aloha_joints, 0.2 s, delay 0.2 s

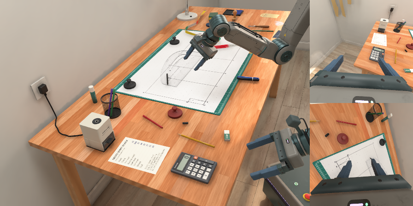R joints 21 4 103 -16 -95 -36, 644 -333 219, 46 -33 -82, 36 -78 52, 60. L joints 15 13 96 38 -55 -31, 700 251 197, 79 -37 -50, -45 -89 -5, 110. Torso joints 837. Camera 1067 736 832, -17 -80 -58, -95 29 -11
[0.254, 0.225, 1.678, 0.669, -0.963, -0.532, 1.00, 0.373, 0.069, 1.806, -0.271, -1.663, -0.622, 0.55, 0.837]

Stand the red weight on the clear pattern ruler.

[0.254, 0.225, 1.678, 0.669, -0.963, -0.533, 1.00, 0.478, 0.066, 1.657, -0.122, -1.641, -0.300, 0.55, 0.837]
